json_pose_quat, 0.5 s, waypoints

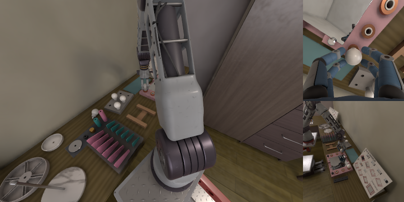R 782 -290 82, 0 0 -100, -75 66 0, 38, tips 18 -27 146, 18 27 146, -18 27 146, -18 -27 146. Base. Camera 296 132 571, 49 -50 -72, -71 -70 0
{"arm": {"position": [0.782, -0.290, 0.082], "rotation": [0.001, -0.414, 0.910, 0.000], "gripper": 0.038, "thumb": [0.018, -0.027, 0.146], "index": [0.018, 0.027, 0.146], "middle": [-0.018, 0.027, 0.146], "ring": [-0.018, -0.027, 0.146]}, "base": [0.000, 0.000, 0.000]}

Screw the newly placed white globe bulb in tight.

{"arm": {"position": [0.782, -0.289, 0.082], "rotation": [0.001, -0.349, 0.937, 0.000], "gripper": 0.028, "thumb": [0.018, -0.020, 0.146], "index": [0.018, 0.017, 0.145], "middle": [-0.018, 0.017, 0.145], "ring": [-0.018, -0.017, 0.145]}}
